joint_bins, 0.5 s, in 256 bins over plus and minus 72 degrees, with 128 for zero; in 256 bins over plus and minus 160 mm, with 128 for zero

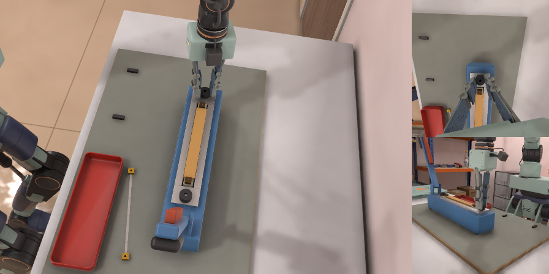R joints -20 43 -7 80 6 58 84, 593 150 128, 0 0 -100, 96 30 0, 23. Torso joints 354. Base. Camera 635 -595 988, -2 58 -82, 99 14 7

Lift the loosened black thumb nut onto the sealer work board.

141 128 150 128 109 128 39 29 128 128 128 128
